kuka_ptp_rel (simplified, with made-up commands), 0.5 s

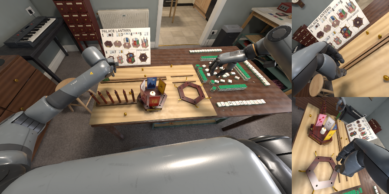R joints -13 76 27 109 107 -80 -45, 452 -443 267, 1 0 -100, 57 82 1, 11, tips 17 33 123, 25 60 125, 6 60 124, -13 40 67. L joints 40 46 -45 109 32 -75 53, 625 133 188, 2 0 -100, -100 9 -2, 17, tips 17 -30 124, 25 -64 125, 6 -63 125, -13 -40 66. Torso joints 645. Base. Head -8 58. Camera 119 -10 646, 53 -8 -84, -14 -99 0

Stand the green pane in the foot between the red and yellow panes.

R: PTP_REL {A1 -0.01, A2 -0.03, A3 -0.04, A4 -0.03, A5 -0.02, A6 0.03, A7 -0.06}
R: GRIP(10.3)
L: PTP_REL {A1 4.24, A2 1.01, A3 3.21, A4 -18.44, A5 9.53, A6 9.74, A7 -13.85}
